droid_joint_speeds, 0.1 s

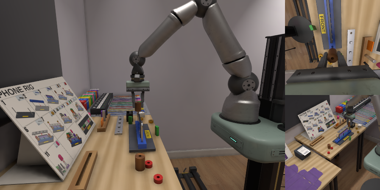R joints 14 24 1 110 0 46 -103, 502 -108 922, 0 0 -100, 100 0 0, 31. Torso joints 485. Base. Camera 548 654 1129, -9 -98 -20, -100 9 -1

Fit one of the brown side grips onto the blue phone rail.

[0.01, 0.16, 0.01, 0.07, -0.01, -0.23, -0.01, 1.00, 0.001, 0.000, 0.000, 0.00]
